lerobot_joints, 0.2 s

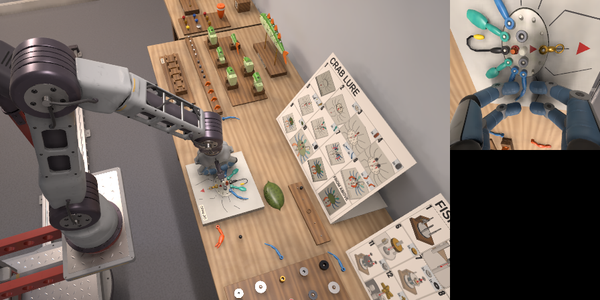R joints 0 8 130 18 35 166, 734 43 22, 14 18 -97, -99 1 -14, 13, tips 18 -15 130, 18 15 130, -18 14 131, -18 -14 130. Torso joints 242. Camera 577 -514 929, 18 55 -82, 95 -30 1
{"j1.pos": 0.2, "j2.pos": 7.7, "j3.pos": 129.9, "j4.pos": 17.8, "j5.pos": 35.5, "j6.pos": 165.5, "grip.pos": 11, "thumb_x.pos": 18.4, "thumb_y.pos": -14.9, "thumb_z.pos": 130.4, "index_x.pos": 18.4, "index_y.pos": 14.5, "index_z.pos": 130.3, "middle_x.pos": -18.4, "middle_y.pos": 14.5, "middle_z.pos": 130.6, "ring_x.pos": -18.4, "ring_y.pos": -14.0, "ring_z.pos": 130.4, "t1.pos": 242.0}

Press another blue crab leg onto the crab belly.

{"j1.pos": 0.2, "j2.pos": 6.8, "j3.pos": 129.4, "j4.pos": 17.2, "j5.pos": 36.9, "j6.pos": 166.3, "grip.pos": 11, "thumb_x.pos": 18.4, "thumb_y.pos": -14.9, "thumb_z.pos": 130.4, "index_x.pos": 18.4, "index_y.pos": 14.0, "index_z.pos": 130.4, "middle_x.pos": -18.4, "middle_y.pos": 14.8, "middle_z.pos": 130.8, "ring_x.pos": -18.4, "ring_y.pos": -14.3, "ring_z.pos": 130.5, "t1.pos": 242.0}
